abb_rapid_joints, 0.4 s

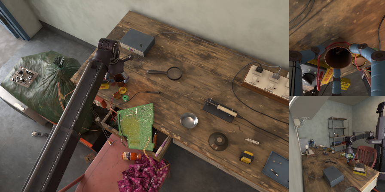R joints -59 271 270 0 -90 167, 550 844 55, 0 0 -100, -30 -95 0, 60, tips 0 -37 146, 34 19 146, -34 19 146. Torso joints 601. Camera 631 169 1059, 2 47 -88, 97 -22 -10
MoveAbsJ [-59.4,271.0,270.4,0.0,-90.1,167.1], vmax, fine, tool0;
g_MoveTo 60.4;
Set_thumb [0.0,-37.0,146.5];
Set_index [33.7,19.3,146.4];
Set_middle [-33.6,19.3,146.4];
Set_torso [601.2];

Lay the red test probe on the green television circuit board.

g_MoveTo 51.8;
Set_thumb [0.0,-28.9,146.5];
Set_index [33.0,18.4,146.5];
Set_middle [-32.9,18.3,146.5];
